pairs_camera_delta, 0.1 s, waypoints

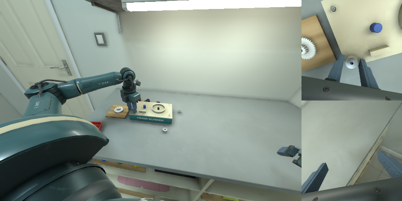R 421 178 256, 57 35 75, 59 46 -66, 110. L -108 54 593, 1 83 56, 77 35 -53, 32. Base. Head 39 34. Camera 444, 0 -83 -56

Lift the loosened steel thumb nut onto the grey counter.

R: position x=-1 y=+0 z=+0 | L: position x=+0 y=+0 z=+0 rotation rx=-0.1 ry=-0.4 rz=-0.2 grip=-30 | base forward=+0 left=+0 turn_left=+0.0 | head pan=-0.1 tilt=+0.0
